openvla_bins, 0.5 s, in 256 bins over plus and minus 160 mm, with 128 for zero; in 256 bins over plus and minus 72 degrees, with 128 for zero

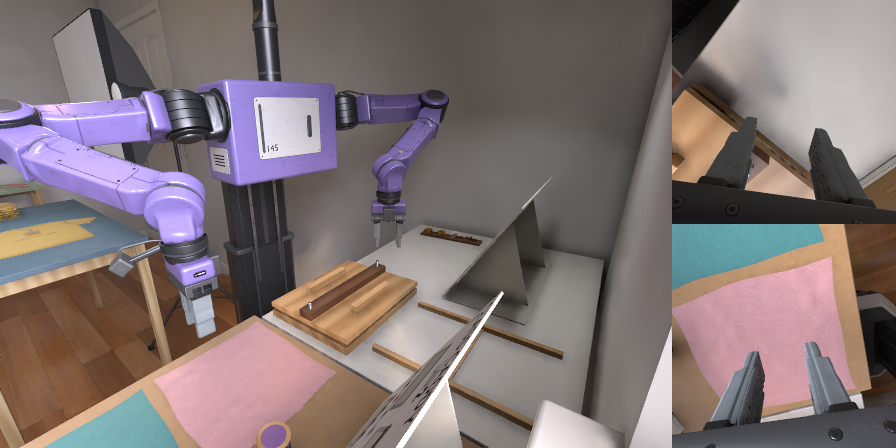R -232 166 555, 4 95 32, -67 -22 71, 40. L 152 53 951, 3 95 32, 99 1 -12, 50. Base. Camera 1239, -3 -95 -32

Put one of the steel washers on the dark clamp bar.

128 128 128 128 128 128 108 152 127 136 124 117 121 104 128 128 128
